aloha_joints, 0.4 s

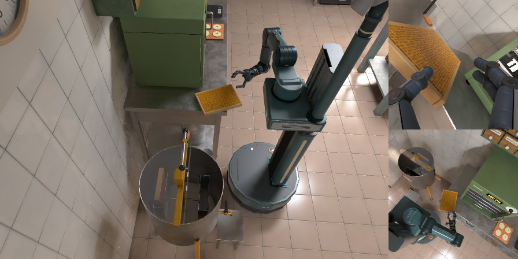R joints 83 -1 94 93 59 87 -147, 284 -231 933, 77 63 1, 40 -50 77, 52, tips 0 -34 122, 10 33 123, -10 32 123. Torso joints 792. Camera 443 975 2132, 5 -57 -82, -100 -7 -1
[1.453, -0.022, 1.640, 1.628, 1.025, 1.516, -2.559, 0.49, 0.000, -0.034, 0.122, 0.010, 0.033, 0.123, -0.010, 0.032, 0.123, 0.792]

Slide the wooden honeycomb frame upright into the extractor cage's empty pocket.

[1.472, -0.045, 1.785, 1.282, 0.873, 1.681, -2.638, 0.49, 0.000, -0.034, 0.122, 0.010, 0.033, 0.123, -0.010, 0.032, 0.123, 0.792]
